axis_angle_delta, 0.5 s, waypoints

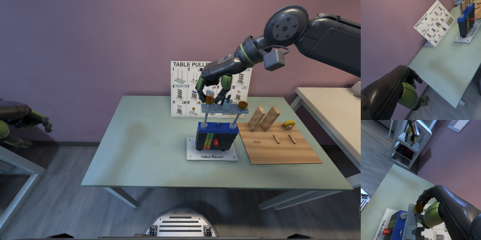R 425 -91 315, -1 3 -100, 29 96 3, 20, tips 15 29 124, 24 65 125, 7 63 125, -10 43 56, -22 42 51. L 311 397 276, 0 -1 -100, -90 43 -1, 23, tips 15 -20 125, 15 -74 125, 6 -43 74, -10 -40 66, -21 -39 60. Base. Head 0 49. Camera 99 1 585, 66 0 -75, 0 -100 0

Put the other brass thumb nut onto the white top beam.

right position: 0.0 0.0 -0.9; rotation: 0.52 0.85 -0.06 0.1; gripper: 0.5; thumb: 0.0 1.3 -0.4; index: -0.1 -0.6 -0.1; middle: -0.1 -0.5 -0.2; ring: 0.0 0.0 0.0; little: 0.0 0.0 0.0
left position: 0.0 0.0 0.0; gripper: 2.3; thumb: 0.0 0.0 0.0; index: 0.0 -0.1 0.0; middle: 0.0 0.0 0.0; ring: 0.0 0.0 -0.1; little: 0.0 0.0 0.0
